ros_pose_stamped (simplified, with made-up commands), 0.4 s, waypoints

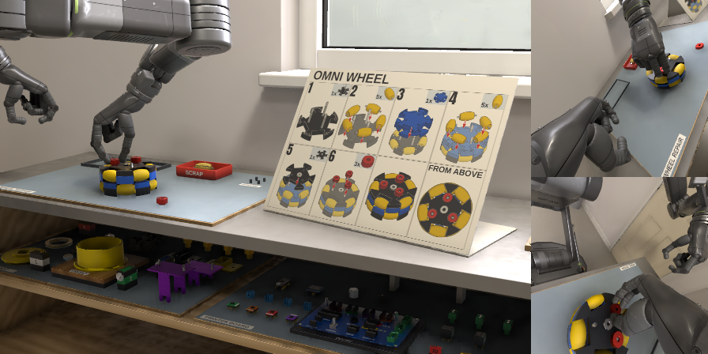R 445 -56 80, 0 -1 -100, -52 86 -1, 13, tips 15 32 124, 24 61 125, 6 60 125, -10 43 56, -22 42 51. L 423 154 135, -1 0 -100, -87 49 0, 14, tips 17 -27 106, 17 -67 108, 6 -44 74, -10 -40 66, -21 -39 60. Base. Camera -662 -1024 361, 86 47 -22, 48 -88 -1
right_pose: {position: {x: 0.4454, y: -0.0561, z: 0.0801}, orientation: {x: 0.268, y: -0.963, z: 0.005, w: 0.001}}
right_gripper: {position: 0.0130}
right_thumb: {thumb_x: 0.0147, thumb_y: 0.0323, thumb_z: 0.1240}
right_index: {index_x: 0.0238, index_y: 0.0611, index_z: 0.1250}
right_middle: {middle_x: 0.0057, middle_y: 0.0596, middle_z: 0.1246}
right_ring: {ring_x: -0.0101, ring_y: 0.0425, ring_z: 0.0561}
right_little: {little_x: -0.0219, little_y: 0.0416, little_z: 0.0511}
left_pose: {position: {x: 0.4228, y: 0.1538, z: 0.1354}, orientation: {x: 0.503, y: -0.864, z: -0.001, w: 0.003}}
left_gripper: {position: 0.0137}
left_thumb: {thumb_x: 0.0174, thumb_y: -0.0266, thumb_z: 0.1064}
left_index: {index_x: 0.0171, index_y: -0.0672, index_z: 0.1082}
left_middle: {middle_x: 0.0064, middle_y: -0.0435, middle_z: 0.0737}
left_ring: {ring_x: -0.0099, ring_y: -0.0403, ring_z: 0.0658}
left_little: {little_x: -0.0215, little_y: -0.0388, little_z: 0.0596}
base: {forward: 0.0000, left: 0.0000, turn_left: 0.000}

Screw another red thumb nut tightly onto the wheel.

right_pose: {position: {x: 0.4443, y: -0.0559, z: 0.0808}, orientation: {x: -0.027, y: -1.000, z: 0.000, w: 0.001}}
right_gripper: {position: 0.0003}
right_thumb: {thumb_x: 0.0180, thumb_y: 0.0441, thumb_z: 0.1207}
right_index: {index_x: 0.0225, index_y: 0.0545, index_z: 0.1230}
right_middle: {middle_x: 0.0054, middle_y: 0.0552, middle_z: 0.1223}
right_ring: {ring_x: -0.0106, ring_y: 0.0420, ring_z: 0.0563}
right_little: {little_x: -0.0215, little_y: 0.0416, little_z: 0.0511}
left_pose: {position: {x: 0.4228, y: 0.1537, z: 0.1354}, orientation: {x: 0.503, y: -0.864, z: -0.001, w: 0.002}}
left_gripper: {position: 0.0135}
left_thumb: {thumb_x: 0.0173, thumb_y: -0.0267, thumb_z: 0.1063}
left_index: {index_x: 0.0170, index_y: -0.0671, index_z: 0.1081}
left_middle: {middle_x: 0.0064, middle_y: -0.0436, middle_z: 0.0738}
left_ring: {ring_x: -0.0099, ring_y: -0.0404, ring_z: 0.0659}
left_little: {little_x: -0.0212, little_y: -0.0387, little_z: 0.0596}
base: {forward: -0.0001, left: -0.0001, turn_left: 0.000}
